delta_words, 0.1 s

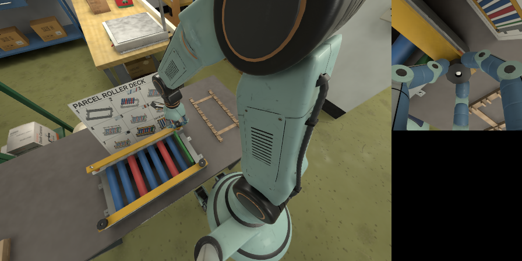R -90 538 346, 0 100 0, 68 0 73, 23, tips 0 -18 145, 21 2 145, -11 15 145. Base. Head -31 60. Camera 645, 0 87 50, 100 0 0

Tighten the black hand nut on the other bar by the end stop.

R up 1 away 1 cw 6 open 1t500530481i455492469m526468471 B500500500 E500500
